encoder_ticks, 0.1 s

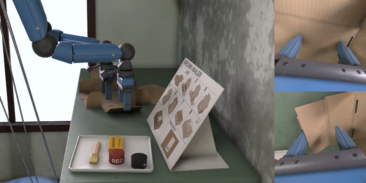R joints -1 11 78 3 -90 -1, 500 -198 51, 0 5 -100, -4 100 5, 76. L joints -22 11 72 0 -83 24, 466 57 15, 1 0 -100, -4 100 0, 94. Torso joints 777. Base. Camera 160 -1714 593, 24 92 -30, 97 -25 2
2038,2174,2940,2082,1029,2035,76,1795,2177,2862,2047,1108,2324,94,777,0,0,2048

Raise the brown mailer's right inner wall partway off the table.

2030,2174,2984,2101,983,2046,75,1798,2179,2835,2051,1132,2320,94,776,0,0,2048
